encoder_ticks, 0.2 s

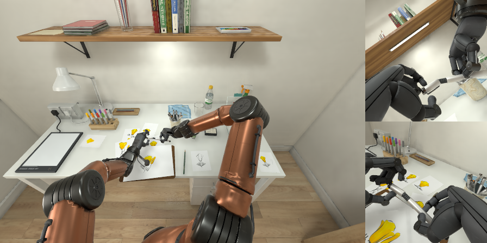R joints 71 47 45 110 22 -6 -35, 503 -345 134, 24 57 -78, 87 -48 -8, 0, tips 16 28 91, 16 45 92, 5 38 52, -9 37 47. L joints -29 86 -7 70 -40 -58 21, 551 -302 156, 29 -76 -58, -39 46 -80, 13, tips 15 -21 91, 14 -58 91, 5 -36 62, -8 -34 56. Torso joints 134. Camera 39 -59 769, 52 -52 -68, -71 -71 0
2855,2577,2557,3300,2297,1985,1650,0,16,28,91,16,45,92,5,38,52,-9,37,47,1719,3023,1972,2850,1597,1393,2284,13,15,-21,91,14,-58,91,5,-36,62,-8,-34,56,134

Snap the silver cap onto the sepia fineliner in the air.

2856,2577,2557,3300,2297,1985,1650,0,18,46,81,20,28,79,5,38,52,-9,37,47,1700,3004,1980,2909,1694,1381,2184,14,14,-20,91,14,-58,91,5,-36,62,-8,-34,56,134
